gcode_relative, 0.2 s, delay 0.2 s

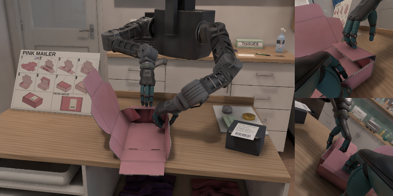R 536 213 92, 7 5 -100, 79 61 8, 69, tips 15 4 125, 21 89 125, 4 88 125, -12 90 122. L 597 351 51, -31 -22 -93, -39 92 -8, 20, tips 17 -31 123, 21 -67 125, 3 -64 124, -12 -62 121. Base. Camera 1467 998 547, -71 -61 -34, -65 76 0

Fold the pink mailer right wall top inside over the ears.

T1 G91 G1 X0.0 Y0.0 Z0.0 A0.0 B0.0 C0.0 S69.8
T1 M100 (middle) -0.1 0.9 0.9
T2 G91 G1 X4.7 Y-8.0 Z34.3 A4.2 B-5.5 C2.4 S70.4
T2 M100 (thumb) 0.0 -3.0 1.2
T2 M100 (middle) 0.8 -1.6 0.8
T2 M100 (ring) -1.1 -2.1 -0.6
